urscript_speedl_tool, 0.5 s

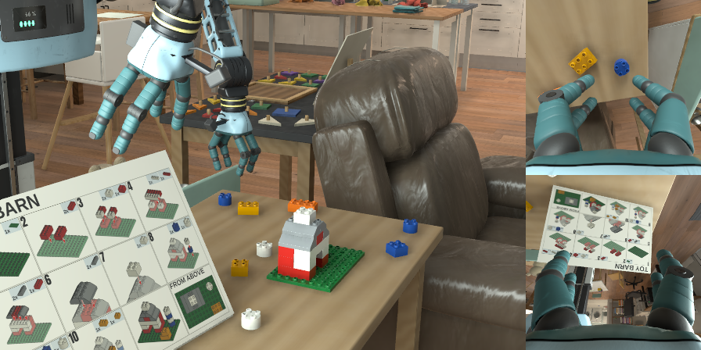R -156 244 980, -35 92 17, -43 0 -90, 112, tips 19 -66 131, 19 66 131, -19 66 131, -19 -66 131. L -63 530 1741, 1 100 0, -78 0 62, 50, tips 18 33 131, 19 -33 131, -19 -33 131, -19 33 131. Base. Camera 626, 0 30 95, 100 -1 0

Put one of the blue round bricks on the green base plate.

speedl(in_tool([0.000, 0.000, 0.000, 0.00, 0.00, 0.00]), a=5) # right
rq_move(0) # right
set_thumb([0.000, 0.000, 0.000]) # right
set_index([0.000, 0.000, 0.000]) # right
set_middle([0.000, 0.000, 0.000]) # right
set_ring([0.000, 0.000, 0.000]) # right
speedl(in_tool([-0.003, 0.009, 0.028, 0.01, 0.01, 0.02]), a=5) # left
rq_move(140) # left
set_thumb([0.000, 0.000, 0.000]) # left
set_index([0.000, 0.000, 0.000]) # left
set_middle([0.000, 0.000, 0.000]) # left
set_ring([0.000, 0.000, 0.000]) # left
set_base([0.000, 0.000, 0.000])
